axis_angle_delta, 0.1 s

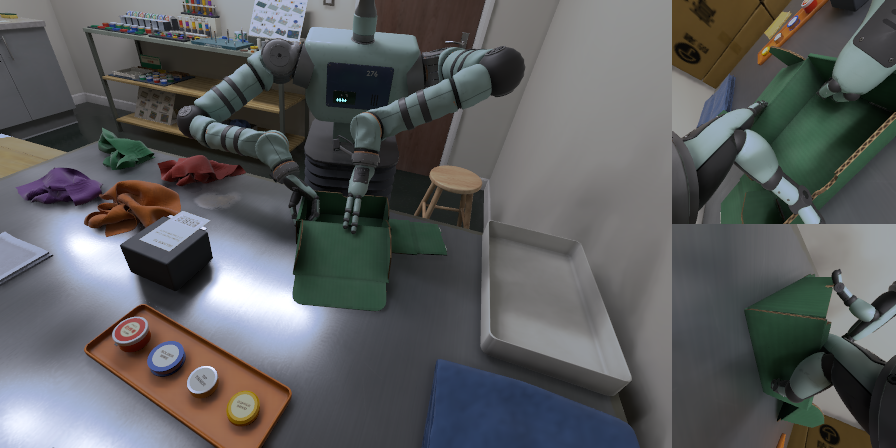R 493 -112 28, 70 -4 -71, 3 100 -4, 4, tips 10 29 103, 17 46 102, 4 46 103. L 461 10 53, -8 0 -100, -99 8 8, 81, tips 13 32 89, 24 -125 75, 4 -134 78. Base. Camera 1133 -25 509, -80 -1 -59, -6 100 7

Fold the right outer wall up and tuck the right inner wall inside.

right position: 0.3 0.0 -0.3; rotation: 0.38 -0.80 0.46 2.8; gripper: 0.0; thumb: 0.7 3.1 -1.5; index: 0.0 -1.0 -0.4; middle: 0.0 -0.8 -0.3
left position: -0.4 0.1 -1.0; rotation: 0.19 0.98 -0.09 3.8; gripper: 8.0; thumb: 0.0 0.0 0.0; index: 0.2 1.1 1.2; middle: 0.1 1.3 1.5
base: 0.0 0.0 0.0
